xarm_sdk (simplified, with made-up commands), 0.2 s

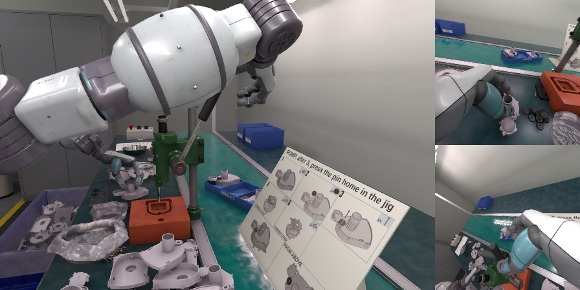R 944 -224 1202, -45 79 -42, 88 31 -36, 72, tips 22 12 153, 30 104 155, 6 105 155. L 676 211 812, 19 -60 -78, -96 -29 -1, 20, tips 22 -38 153, 34 -77 154, 9 -79 154. Base. Camera 724 -904 1231, 26 94 -23, 96 -27 1
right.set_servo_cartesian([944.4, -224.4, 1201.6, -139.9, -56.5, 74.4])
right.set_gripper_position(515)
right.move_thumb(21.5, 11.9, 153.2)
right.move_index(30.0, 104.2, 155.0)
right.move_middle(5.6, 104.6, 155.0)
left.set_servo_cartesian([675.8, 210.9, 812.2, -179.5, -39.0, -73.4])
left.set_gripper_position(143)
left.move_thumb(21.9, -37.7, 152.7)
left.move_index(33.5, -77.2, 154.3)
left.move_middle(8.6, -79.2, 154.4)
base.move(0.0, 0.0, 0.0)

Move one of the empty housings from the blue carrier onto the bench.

right.set_servo_cartesian([944.3, -224.4, 1201.8, -139.9, -56.6, 74.5])
right.set_gripper_position(518)
right.move_thumb(21.6, 12.0, 153.3)
right.move_index(29.9, 104.4, 155.0)
right.move_middle(5.5, 104.7, 155.0)
left.set_servo_cartesian([676.6, 211.4, 806.2, -179.6, -38.9, -73.4])
left.set_gripper_position(33)
left.move_thumb(22.9, -52.1, 148.6)
left.move_index(32.5, -71.2, 152.3)
left.move_middle(8.1, -71.1, 151.3)
